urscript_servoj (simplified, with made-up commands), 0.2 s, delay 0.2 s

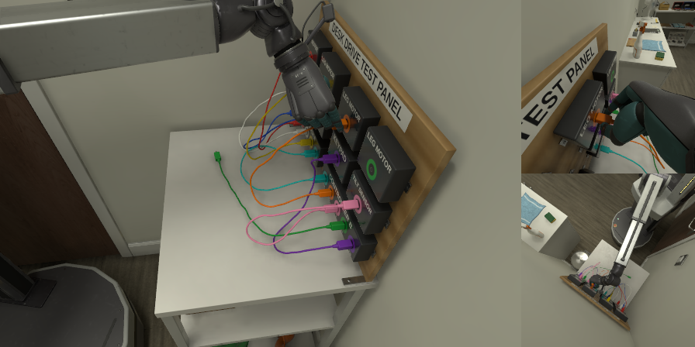R joints -29 90 268 -38 -71 127, 850 318 282, 54 28 -79, 24 -95 -18, 0, tips 11 35 121, 16 65 123, 7 33 70, -8 29 65, -18 31 56. Torso joints 710. Base. Camera 758 -192 644, -7 69 -72, 99 13 2
servoj([-0.5084, 1.5740, 0.268, -0.6656, -1.2346, 2.2142])
rq_move(255)
set_thumb([0.011, 0.035, 0.121])
set_index([0.016, 0.065, 0.123])
set_middle([0.007, 0.033, 0.070])
set_ring([-0.008, 0.029, 0.065])
set_little([-0.018, 0.031, 0.056])
set_torso([0.710])
set_base([0.000, 0.000, 0.0000])

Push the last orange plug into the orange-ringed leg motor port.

servoj([-0.5089, 1.5909, 0.249, -0.6599, -1.2427, 2.1957])
rq_move(242)
set_thumb([0.012, 0.030, 0.121])
set_index([0.016, 0.070, 0.123])
set_middle([0.007, 0.033, 0.073])
set_ring([-0.008, 0.029, 0.067])
set_little([-0.017, 0.031, 0.058])
set_base([0.000, 0.000, -0.0006])
